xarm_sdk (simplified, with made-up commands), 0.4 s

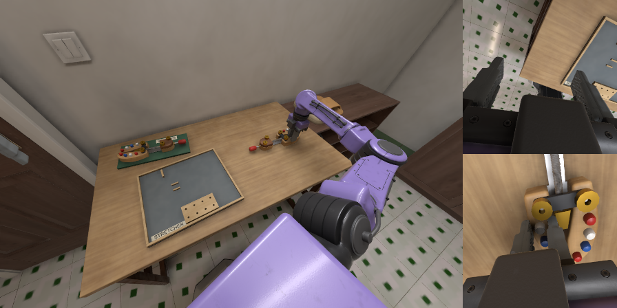R 376 -670 46, 0 0 -100, 96 -28 0, 22. L 600 240 316, 0 0 -100, 0 -100 0, 94. Base. Head -39 49. Camera 111 -50 593, 51 -41 -75, -63 -78 0
right.set_servo_cartesian([375.7, -669.9, 45.5, 180.0, 0.1, 73.8])
right.set_gripper_position(202)
left.set_servo_cartesian([600.4, 239.6, 316.3, -180.0, 0.0, 0.0])
left.set_gripper_position(850)
base.move(0.0, 0.0, 0.0)
head.move(-39.0, 48.8)

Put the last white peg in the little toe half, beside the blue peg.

right.set_servo_cartesian([375.8, -669.9, 59.7, 179.9, 0.0, 73.9])
left.set_servo_cartesian([600.3, 239.8, 316.5, -180.0, 0.0, 0.0])
base.move(0.0, 0.1, 0.0)
